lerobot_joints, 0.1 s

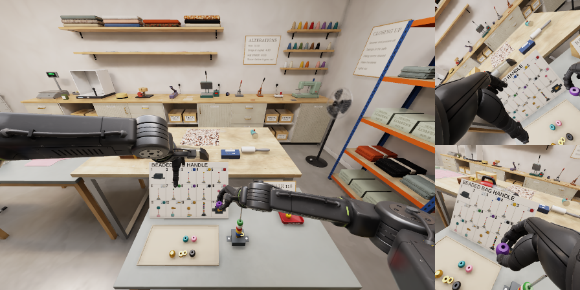R joints 72 43 -86 117 41 -54 93, 507 -21 260, -2 50 -87, 100 5 0, 19, tips 13 23 104, 20 55 105, 5 55 105, -9 35 47, -18 35 43. L joints 127 40 -113 118 79 -70 80, 502 113 424, 0 0 -100, -100 0 0, 81, tips 13 10 103, 18 -89 104, 3 -90 105, -11 -90 102, -24 -88 86. Torso joints 821. Base. Camera 145 -1 735, 86 -2 -51, -2 -100 0
{"right_j1.pos": 71.6, "right_j2.pos": 42.5, "right_j3.pos": -86.2, "right_j4.pos": 116.6, "right_j5.pos": 40.6, "right_j6.pos": -53.8, "right_j7.pos": 93.1, "right_grip.pos": 24, "right_thumb_x.pos": 12.8, "right_thumb_y.pos": 23.3, "right_thumb_z.pos": 103.8, "right_index_x.pos": 20.0, "right_index_y.pos": 55.2, "right_index_z.pos": 105.4, "right_middle_x.pos": 5.1, "right_middle_y.pos": 54.5, "right_middle_z.pos": 105.0, "right_ring_x.pos": -8.6, "right_ring_y.pos": 35.4, "right_ring_z.pos": 47.2, "right_little_x.pos": -18.3, "right_little_y.pos": 35.3, "right_little_z.pos": 42.5, "left_j1.pos": 127.1, "left_j2.pos": 40.1, "left_j3.pos": -113.4, "left_j4.pos": 118.3, "left_j5.pos": 78.5, "left_j6.pos": -69.5, "left_j7.pos": 80.3, "left_grip.pos": 100, "left_thumb_x.pos": 12.7, "left_thumb_y.pos": 10.4, "left_thumb_z.pos": 103.3, "left_index_x.pos": 17.7, "left_index_y.pos": -89.1, "left_index_z.pos": 104.2, "left_middle_x.pos": 3.4, "left_middle_y.pos": -89.6, "left_middle_z.pos": 105.2, "left_ring_x.pos": -10.5, "left_ring_y.pos": -90.1, "left_ring_z.pos": 102.1, "left_little_x.pos": -23.6, "left_little_y.pos": -87.9, "left_little_z.pos": 85.7, "t1.pos": 820.5, "forward.pos": 0.0, "left.pos": 0.0, "turn_left.pos": 0.0}

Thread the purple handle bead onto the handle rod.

{"right_j1.pos": 73.7, "right_j2.pos": 53.4, "right_j3.pos": -85.5, "right_j4.pos": 120.4, "right_j5.pos": 46.7, "right_j6.pos": -50.4, "right_j7.pos": 88.3, "right_grip.pos": 6, "right_thumb_x.pos": 13.8, "right_thumb_y.pos": 36.6, "right_thumb_z.pos": 99.9, "right_index_x.pos": 18.9, "right_index_y.pos": 47.6, "right_index_z.pos": 103.4, "right_middle_x.pos": 4.9, "right_middle_y.pos": 46.7, "right_middle_z.pos": 102.0, "right_ring_x.pos": -8.4, "right_ring_y.pos": 35.2, "right_ring_z.pos": 47.4, "right_little_x.pos": -18.0, "right_little_y.pos": 35.3, "right_little_z.pos": 42.4, "left_j1.pos": 127.2, "left_j2.pos": 40.1, "left_j3.pos": -113.4, "left_j4.pos": 118.3, "left_j5.pos": 78.5, "left_j6.pos": -69.6, "left_j7.pos": 80.3, "left_grip.pos": 100, "left_thumb_x.pos": 12.7, "left_thumb_y.pos": 10.4, "left_thumb_z.pos": 103.3, "left_index_x.pos": 17.7, "left_index_y.pos": -89.1, "left_index_z.pos": 104.2, "left_middle_x.pos": 3.4, "left_middle_y.pos": -89.6, "left_middle_z.pos": 105.2, "left_ring_x.pos": -10.5, "left_ring_y.pos": -90.1, "left_ring_z.pos": 102.1, "left_little_x.pos": -23.6, "left_little_y.pos": -87.9, "left_little_z.pos": 85.7, "t1.pos": 820.1, "forward.pos": 0.2, "left.pos": 0.0, "turn_left.pos": 0.0}
